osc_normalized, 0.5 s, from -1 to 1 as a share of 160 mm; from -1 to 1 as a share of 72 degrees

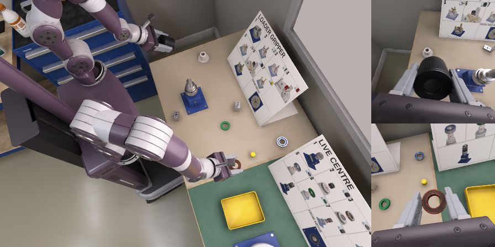R 381 -418 164, 68 -13 -73, -19 -98 -1, 46. L 403 168 274, 66 -4 -75, -22 -96 -14, 58. Base. Camera 242 -560 1085, 6 39 -92, 87 -48 -15

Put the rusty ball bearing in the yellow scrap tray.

[-0.219, -0.704, -0.247, 0.000, -0.001, -0.224, 0.24, -0.001, -0.002, 0.001, 0.000, 0.000, 0.000, -0.02, 0.000, 0.000, 0.000]
